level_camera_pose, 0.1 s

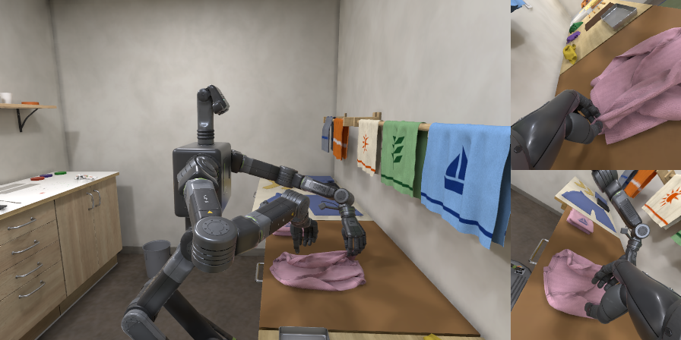R 145 437 977, 4 100 9, 40 -9 91, 38, tips 15 20 124, 21 74 125, 4 73 125, -13 74 121, -28 76 109. L 367 541 1143, 0 100 0, -12 0 99, 0, tips 16 -43 122, 21 -58 125, 4 -57 124, -12 -54 122, -28 -55 109. Base. Camera 1390, 0 18 98, 100 1 0
R536609494504600509540491591038t500500500i500500500m500500500r500500500l500500500 L592635536500600500488500599000t500500500i500500500m500500500r500500500l500500500 B500500500

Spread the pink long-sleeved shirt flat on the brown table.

Ri500499500m500499500r500499500 L592637536500600500488500599000t500494498i500506498m500502499
